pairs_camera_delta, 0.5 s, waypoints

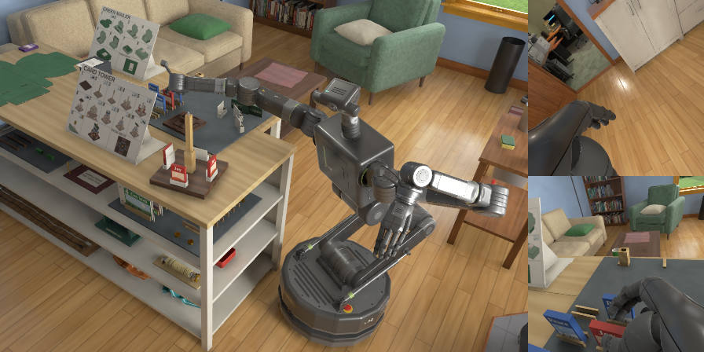R -438 -402 2262, -62 29 73, 57 -47 67, 25, tips 15 27 125, 23 67 125, 7 67 125, -10 41 65, -22 39 59. L 362 196 1457, -7 79 61, 50 -49 71, 96, tips 15 12 123, 21 -106 124, 4 -106 125, -13 -107 122, -28 -104 102. Base. Camera 1183, 7 -79 -60

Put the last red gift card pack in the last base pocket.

R: position x=-1 y=+13 z=+9 rotation rx=+0.0 ry=+0.0 rz=+0.0 grip=-2 thumb thumb_x=+0 thumb_y=+3 thumb_z=+0 index index_x=+0 index_y=-2 index_z=+0 middle middle_x=+0 middle_y=-2 middle_z=+0 ring ring_x=+0 ring_y=+0 ring_z=+0 little little_x=+0 little_y=+0 little_z=+0 | L: position x=+0 y=+0 z=+0 | base forward=+0 left=+0 turn_left=+0.0
